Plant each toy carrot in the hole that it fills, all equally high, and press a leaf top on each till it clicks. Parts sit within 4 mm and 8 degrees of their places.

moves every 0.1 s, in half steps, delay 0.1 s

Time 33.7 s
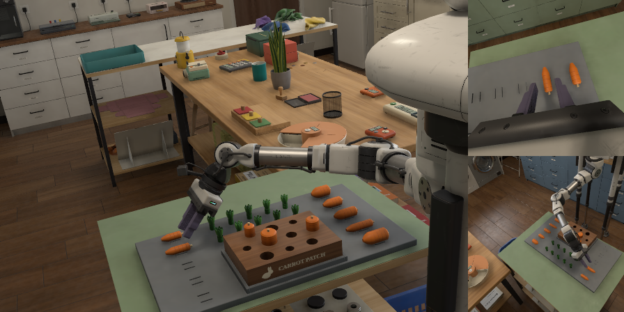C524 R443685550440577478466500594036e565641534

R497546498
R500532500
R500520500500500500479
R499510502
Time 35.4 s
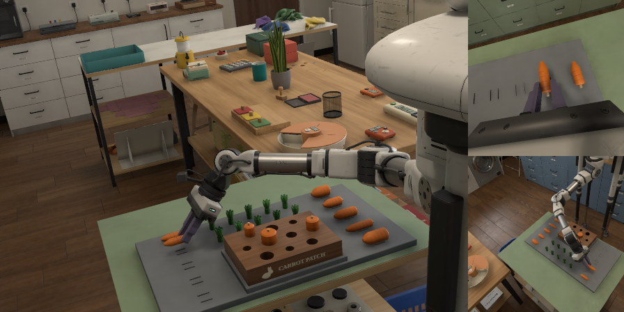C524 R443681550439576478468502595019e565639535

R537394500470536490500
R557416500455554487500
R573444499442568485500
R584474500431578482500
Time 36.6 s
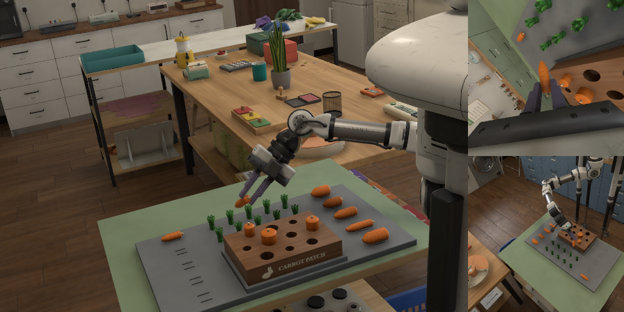C524 R491662549431568475572563472019e614633529

R590500499417578474500
R584502500422572478500
R577506499428564480500
R560510499443550483500
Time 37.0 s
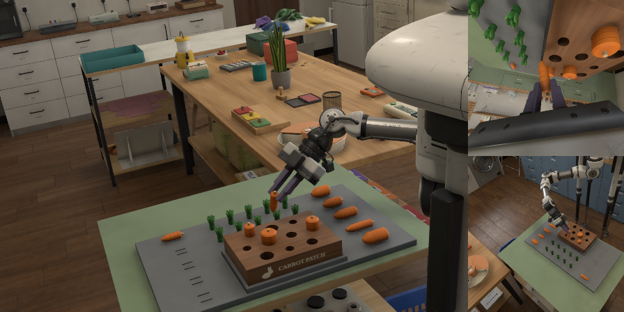C524 R508663549429565474550521416019e629629521

R543514499458536487500
R524514500476520492500
R512510501490510497500
hold
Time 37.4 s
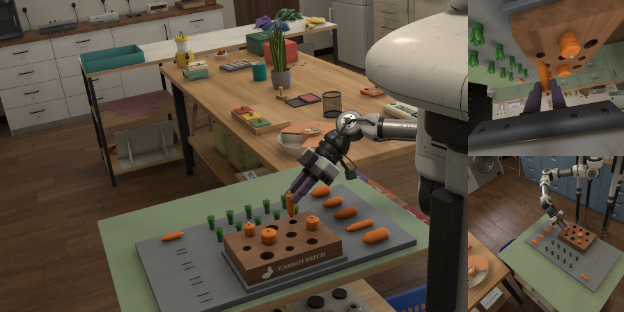C524 R514665549428564474534500406019e634628518

hold
hold
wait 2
R500506500499500502500
R500514500
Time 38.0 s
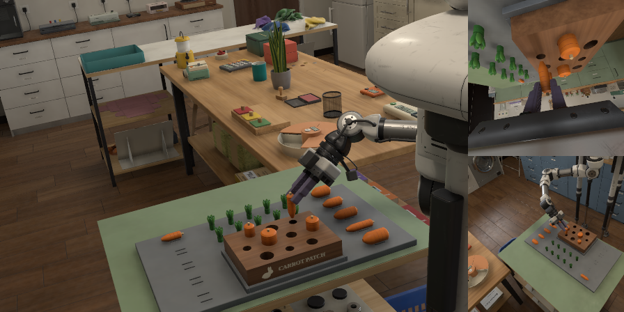C524 R514666549428564474534500406019e634628517

R500526500498500503500
R500534500e499530494
R500538500
R500536500
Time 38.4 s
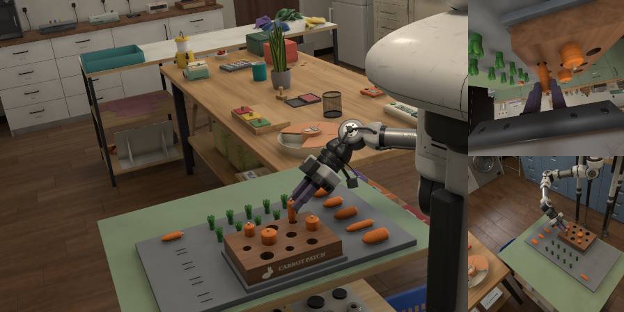C524 R514672549427562473534500406019e634634516

R500532500
R501526498500500500511
R500516500
R500510500
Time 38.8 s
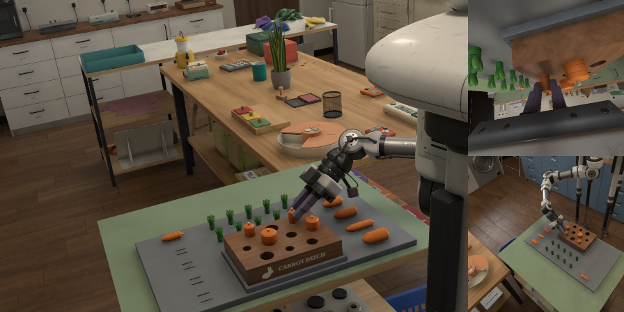C524 R514677549427562473534500406019e634636516

R500504500
hold
hold
hold
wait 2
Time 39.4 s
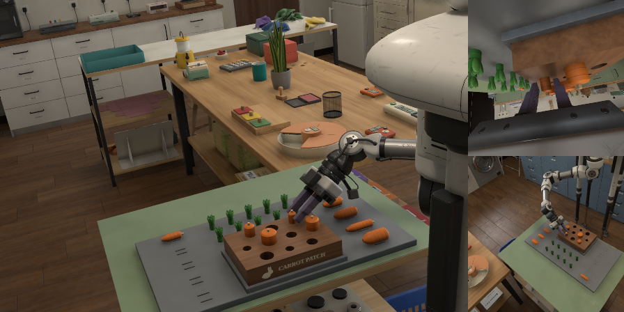C524 R514678549427562473534500406030e634636516

R500488500
R497474500
R492458501506494502500
R482454504516486505500
R466462510533474509500
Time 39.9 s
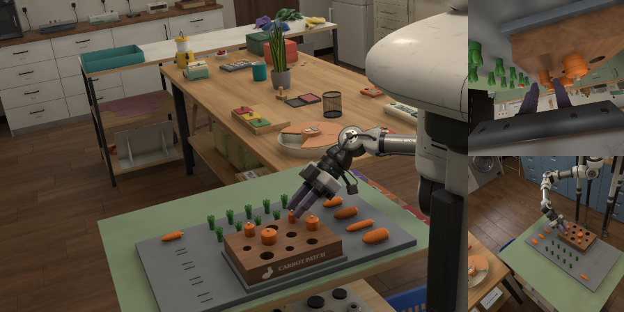C524 R513672549427562473536503407030e633633518

R449480512547460514500
R429492515561446518500
R416498520572436520500
R407500522578428522500
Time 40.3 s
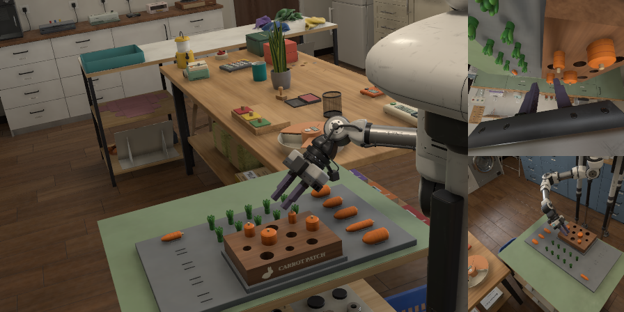C524 R502668552429565474560537429030e621634525

R405500522582426523503
R405500522582424523500
R406500523582422523500
R406500523580420523500
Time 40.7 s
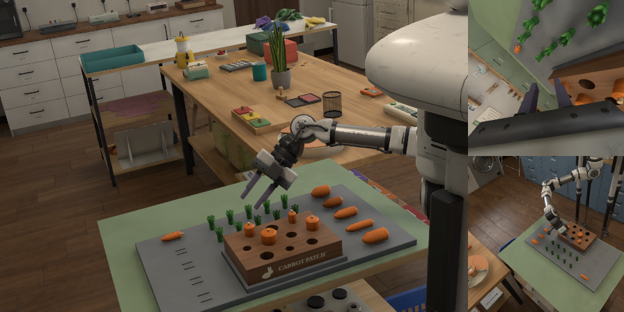C524 R483668556432569474572569497033e602636533

R405500522580420523500
R403500524580420523500
R403500524578418522500
R405500525576418521500
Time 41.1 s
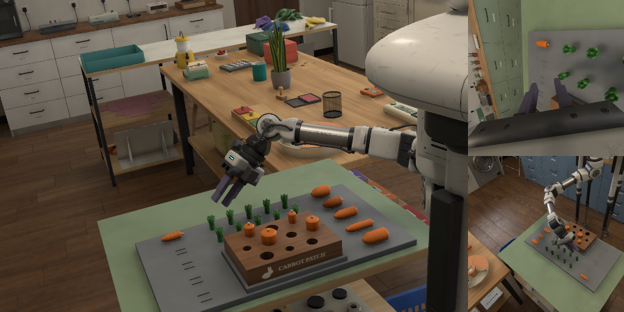C524 R464668561435572476542560568033e580635537

R408502524575420520500
R415512522567426520500
R427526519560434516500
R444538516545448513500
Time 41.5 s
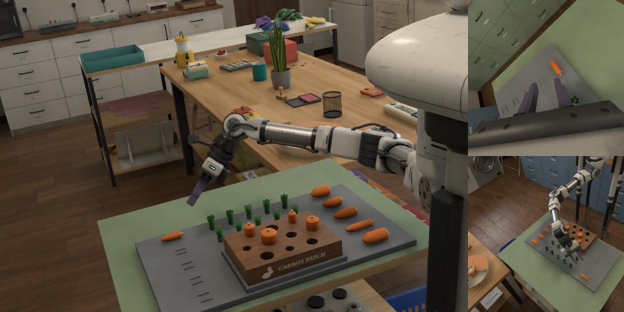C524 R446670565438575477489521597033e560633535

R461542513531464508500
R480534507518480506500
R490520503
hold
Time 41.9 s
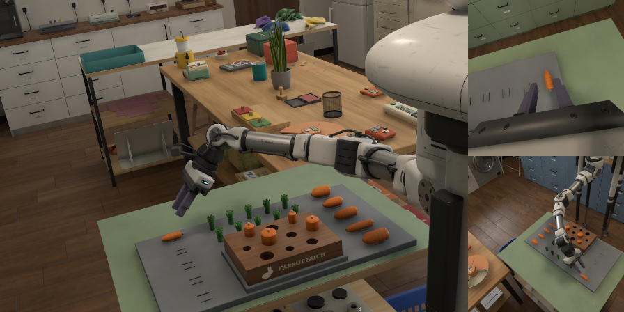C524 R439677566439576477466501594033e552635533

R499500502501500498500
hold
R500500500500500500500
hold
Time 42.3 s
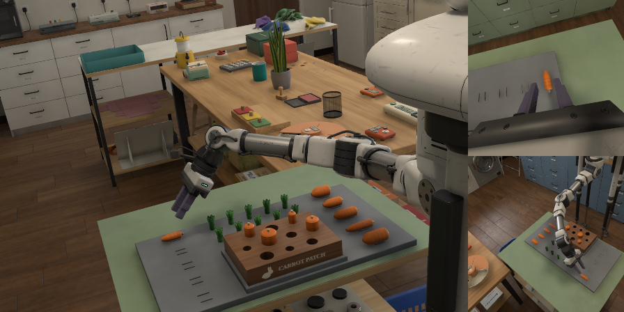C524 R439678567440577478466500594033e552634533

hold
hold
R496512499
R491526496
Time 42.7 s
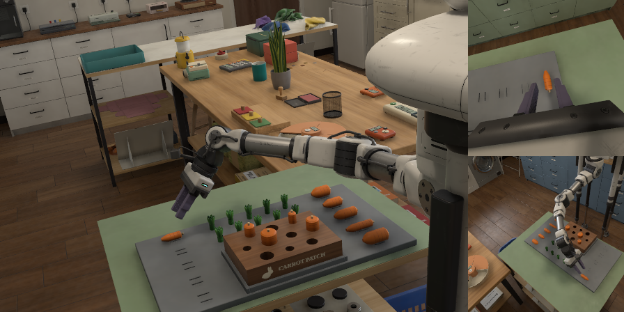C524 R439678567440577478466500594033e552635533

R488544493
R486552492
R489554495
R496546499
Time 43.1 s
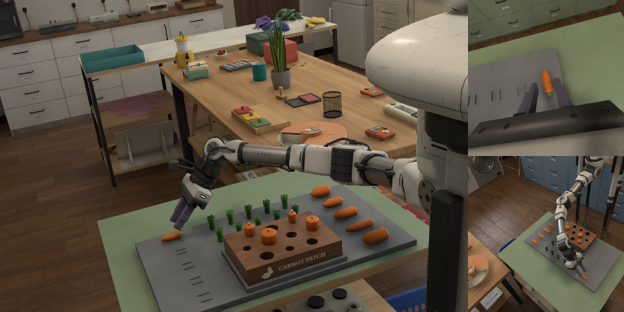C524 R436688565440577478466500594033e548639531

R500534500
R500520500500500500482
R500510500
hold
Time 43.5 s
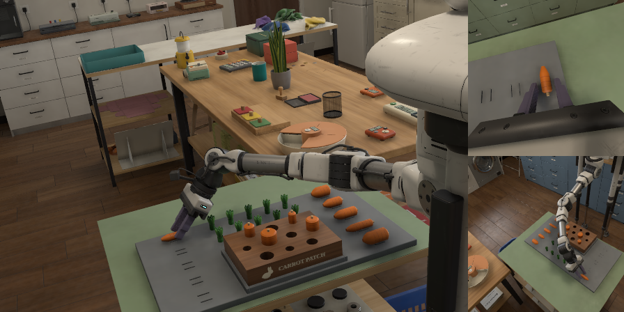C524 R436693565440577478466500594032e547641530

hold
hold
R500502500500500500493
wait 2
R500486500
R500466500
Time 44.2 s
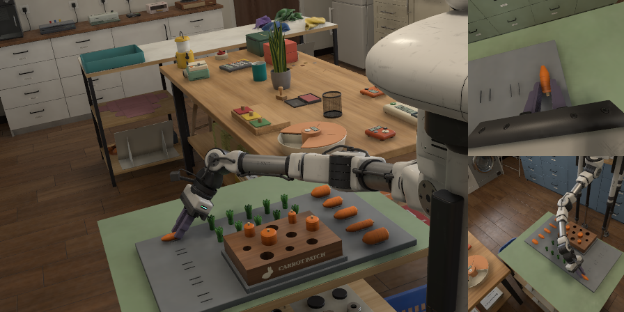C524 R436693565440576478466500594019e548641530

R501428498500502500500
R506400495496506499500
R521380488484518495500
R537378477471532492500
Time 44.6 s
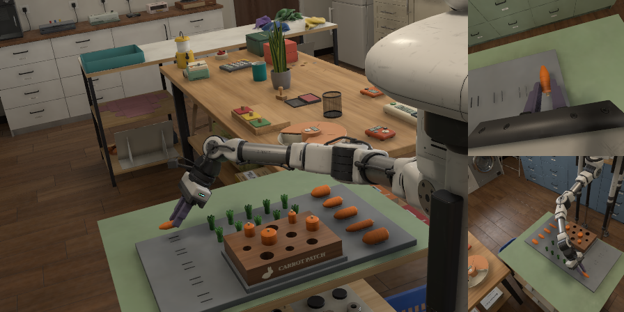C524 R437678565439576478469502595019e553633533

R558394465457552488500
R574420453442568485500
R589454446430580481500
R595482441424584479500e618510504
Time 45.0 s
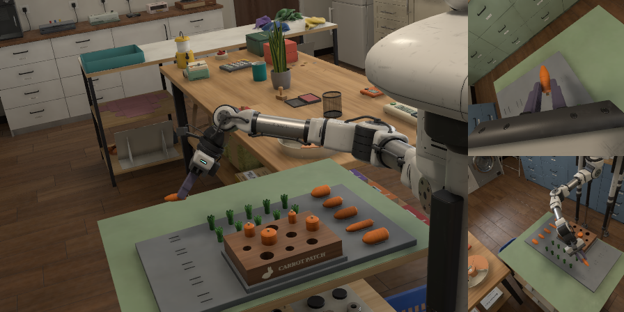C524 R449658557437575478508534594019e572628538

R599498439419586478500
R599502436417586479500
R599502439415586478500
R599502439416584476500
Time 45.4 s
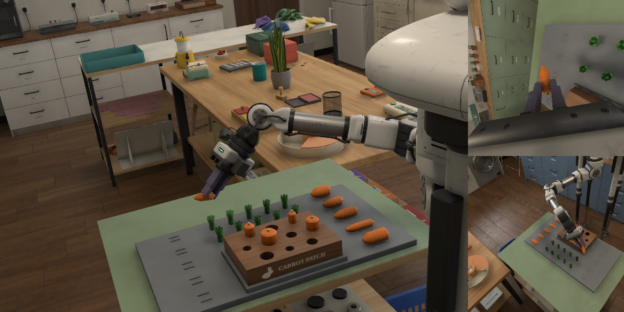C524 R468657545434571477559569542019e596630536

R599500439414584475500
R598500438414584475500
R599500439414582475500
R596504439414578475500
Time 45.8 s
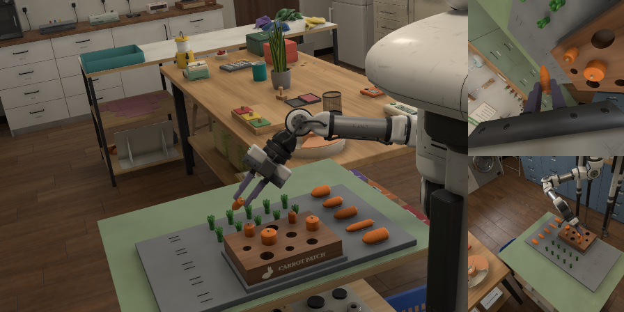C524 R488656533431568476572559462019e619628528

R590518444419572478500e599498439
R579534449427564479500e584506440
R563548462443550483500
R544552473459536488500
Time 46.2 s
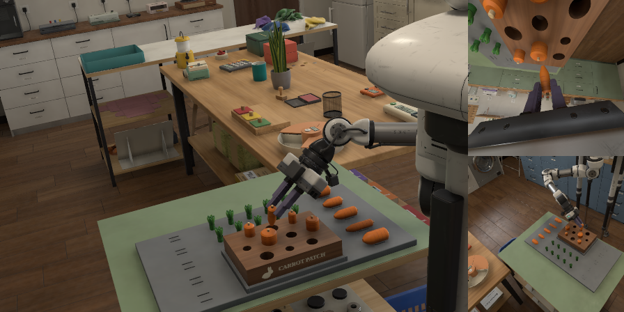C524 R505661522429565474546515412019e636628516

R523540485478520493500
R509524494490508497500
R503510500
hold
